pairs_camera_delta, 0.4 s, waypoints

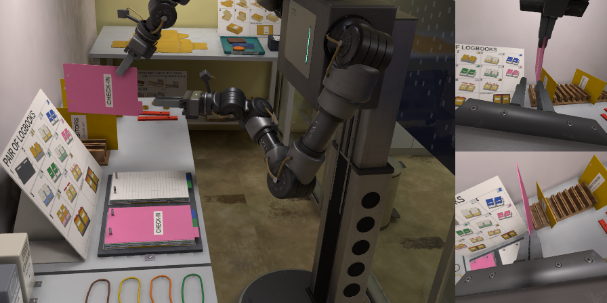R -299 -228 1417, -61 69 39, 6 -45 89, 1. L -195 -142 1427, -100 -4 3, 4 -33 94, 20. Base. Camera 1616, 5 -89 -46

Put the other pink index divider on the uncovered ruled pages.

R: position x=+1 y=+1 z=-2 rotation rx=+0.1 ry=-0.1 rz=+0.0 grip=-1 | L: position x=-14 y=-20 z=+13 rotation rx=+6.9 ry=+0.4 rz=+1.2 | base forward=+0 left=+0 turn_left=+0.0
